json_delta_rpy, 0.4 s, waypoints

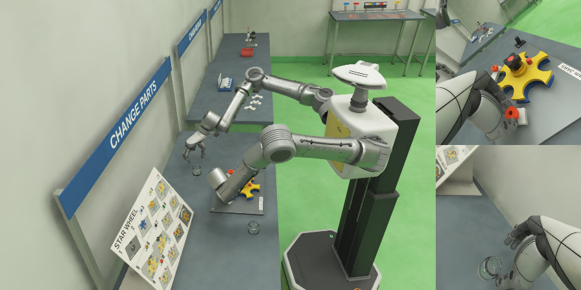R 752 -231 106, 0 0 -100, 97 25 0, 59, tips 12 13 134, 25 89 135, 7 88 136, -11 43 71. L 616 28 57, 1 -1 -100, 24 97 0, 18, tips 16 -31 133, 18 -67 135, 6 -63 134, -11 -47 60. Base. Camera 696 1084 1070, -4 -83 -56, -100 8 -5

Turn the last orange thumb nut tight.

{"right": {"position": {"x": 0.1, "y": -0.3, "z": -0.5}, "thumb": {"thumb_x": -0.2, "thumb_y": -0.4, "thumb_z": 0.0}, "index": {"index_x": 0.0, "index_y": 0.2, "index_z": 0.0}, "middle": {"middle_x": 0.0, "middle_y": 0.1, "middle_z": 0.0}, "ring": {"ring_x": 0.0, "ring_y": 0.6, "ring_z": -0.3}}, "left": {"position": {"x": -0.8, "y": 2.2, "z": 0.0}, "rotation": {"roll": 0.2, "pitch": 0.5, "yaw": -9.9}, "grip": 0.02, "thumb": {"thumb_x": 1.0, "thumb_y": -35.6, "thumb_z": -15.6}, "index": {"index_x": 3.5, "index_y": 23.0, "index_z": -8.9}, "middle": {"middle_x": 0.0, "middle_y": 14.2, "middle_z": -7.4}, "ring": {"ring_x": 0.0, "ring_y": 0.6, "ring_z": 0.4}}, "base": {"forward": -0.1, "left": 0.0, "turn_left": 0.0}}
